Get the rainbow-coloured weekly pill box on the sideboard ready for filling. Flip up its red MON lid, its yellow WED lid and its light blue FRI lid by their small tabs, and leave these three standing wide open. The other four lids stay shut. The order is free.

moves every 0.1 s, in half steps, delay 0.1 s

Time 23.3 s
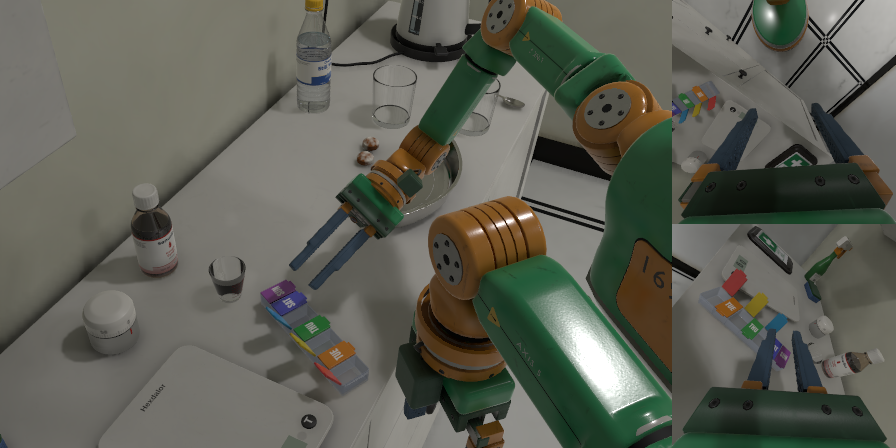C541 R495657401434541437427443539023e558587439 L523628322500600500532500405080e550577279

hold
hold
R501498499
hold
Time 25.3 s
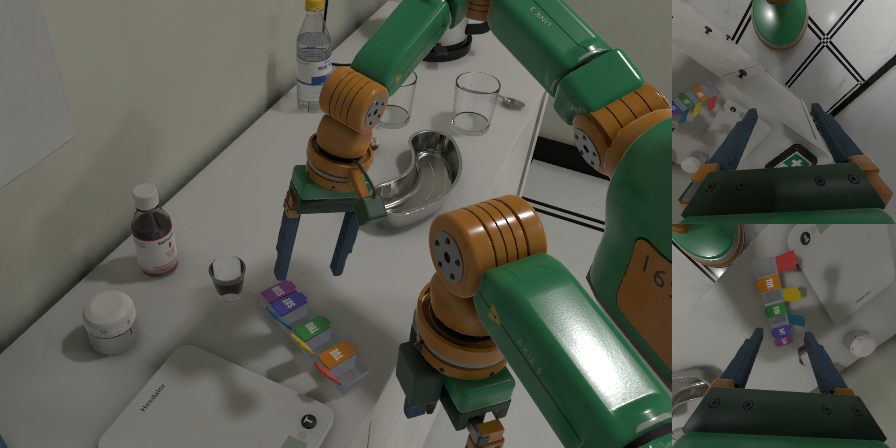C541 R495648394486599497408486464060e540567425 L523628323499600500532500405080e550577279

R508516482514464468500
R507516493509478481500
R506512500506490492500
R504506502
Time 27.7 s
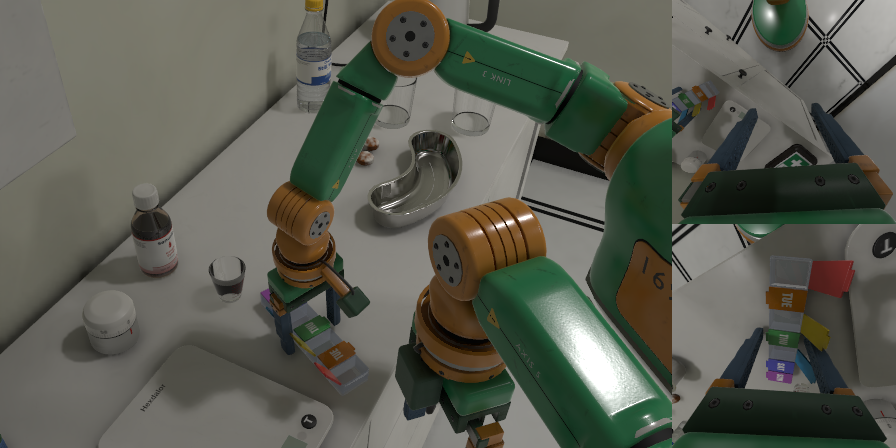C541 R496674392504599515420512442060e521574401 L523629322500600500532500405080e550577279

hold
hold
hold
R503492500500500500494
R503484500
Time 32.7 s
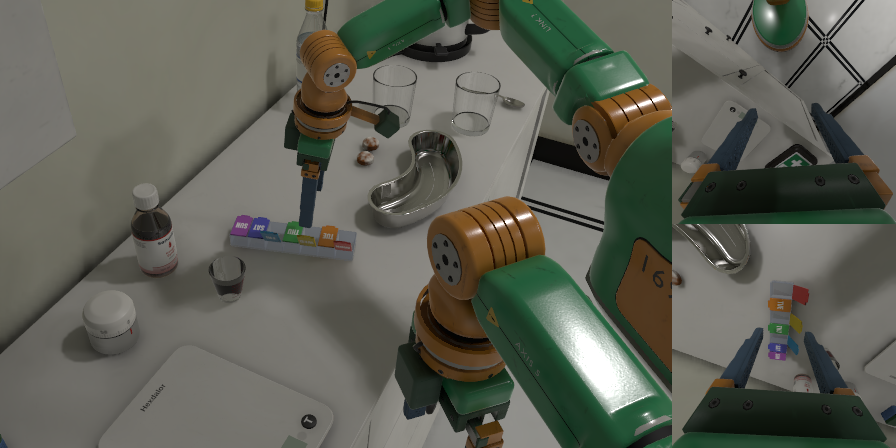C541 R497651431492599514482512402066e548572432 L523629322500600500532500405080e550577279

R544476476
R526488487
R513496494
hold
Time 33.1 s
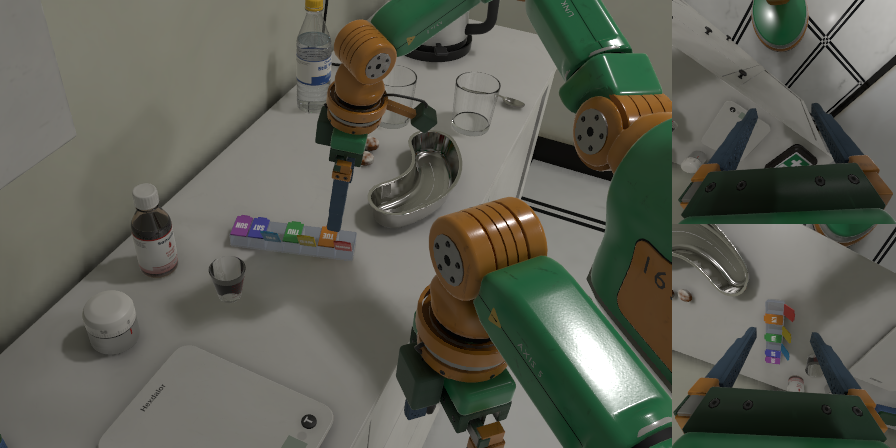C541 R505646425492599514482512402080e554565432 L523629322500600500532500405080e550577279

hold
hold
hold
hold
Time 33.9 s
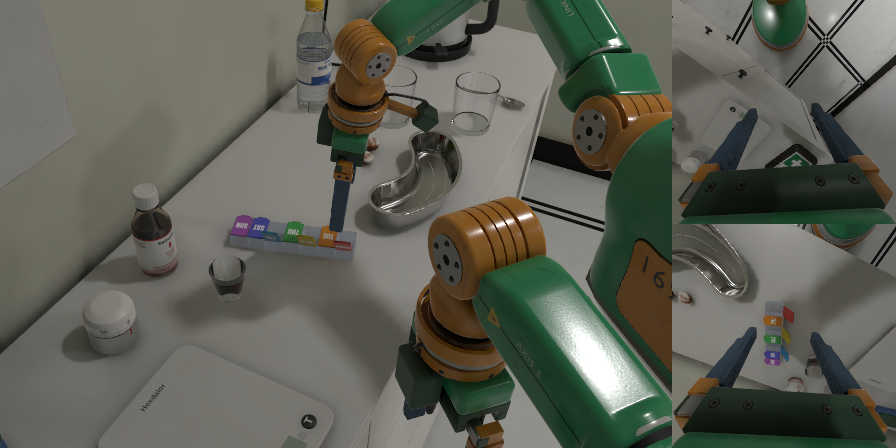C541 R506646425493599513482512402080e554564432 L523629322500600500532500405080e550577279

hold
hold
hold
hold
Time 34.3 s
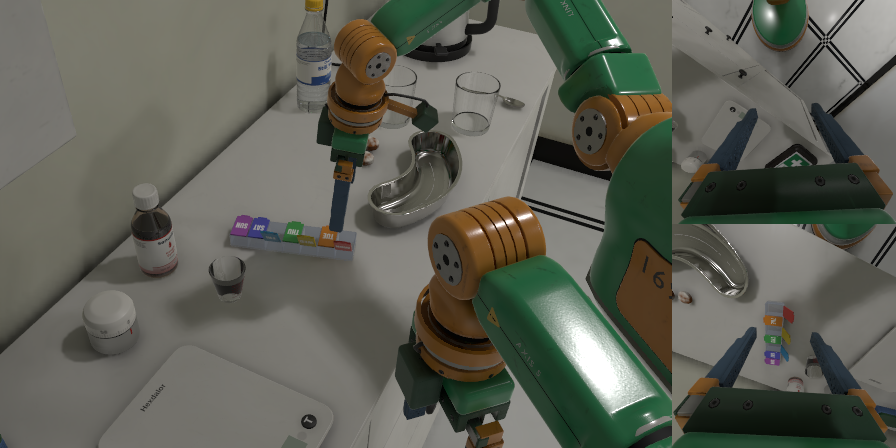C541 R506646425493599513482512402080e554564432 L523629322500600500532500405080e550577279

done
